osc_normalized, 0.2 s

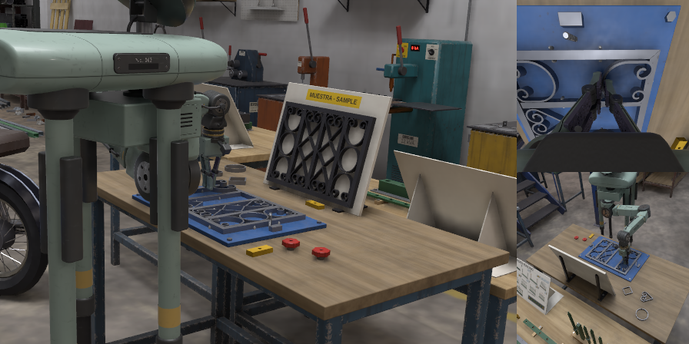R 680 292 891, 4 8 -100, 97 -26 2, 4. Base. Camera -737 -1017 1359, 76 61 -22, 63 -78 4

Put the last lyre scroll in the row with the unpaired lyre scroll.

[-0.001, -0.011, -0.027, 0.000, 0.000, 0.000, 1.00, 0.000, 0.000, 0.000]
